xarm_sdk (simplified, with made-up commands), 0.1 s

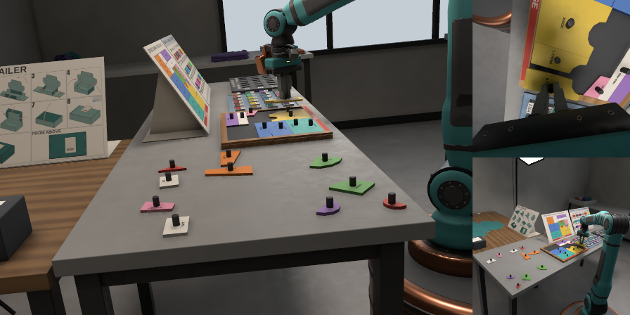R 538 -238 66, 0 0 -100, 73 68 0, 11. Camera 378 1248 331, 21 -93 -30, -98 -19 -9
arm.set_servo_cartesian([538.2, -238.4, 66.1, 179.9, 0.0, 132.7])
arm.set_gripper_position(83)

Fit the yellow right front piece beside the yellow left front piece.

arm.set_servo_cartesian([538.1, -238.9, 62.8, 179.9, 0.0, 132.7])
arm.set_gripper_position(1)
